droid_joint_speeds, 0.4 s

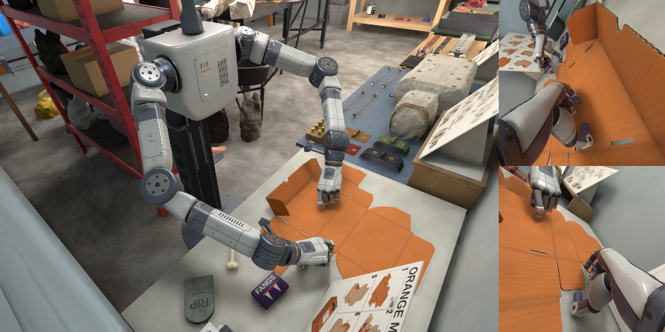R joints 51 33 -63 54 117 -42 -73, 674 -185 790, 17 27 -95, 51 80 32, 33, tips 15 14 109, 15 80 110, 7 44 74, -10 40 66, -22 39 60. L joints 69 30 -100 79 89 -29 -40, 584 49 779, 22 2 -98, -17 98 -2, 27, tips 16 -18 106, 16 -76 107, 6 -44 74, -10 -40 66, -21 -39 59. Torso joints 708. Base. Camera 838 -639 1555, -51 56 -65, 77 64 -5

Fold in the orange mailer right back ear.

[0.02, -0.03, -0.03, 0.04, -0.05, 0.05, 0.09, 0.64, 0.000, 0.000, 0.000, 0.000, 0.000, 0.000, 0.000, 0.000, 0.000, 0.000, 0.000, 0.000, 0.000, 0.000, 0.000, 0.00, 0.00, 0.00, -0.01, 0.01, 0.00, -0.02, 0.63, 0.000, 0.002, 0.000, 0.000, 0.000, 0.000, 0.000, 0.000, 0.000, 0.000, 0.000, 0.000, 0.000, 0.000, 0.000, 0.000, 0.000, 0.000, 0.000]
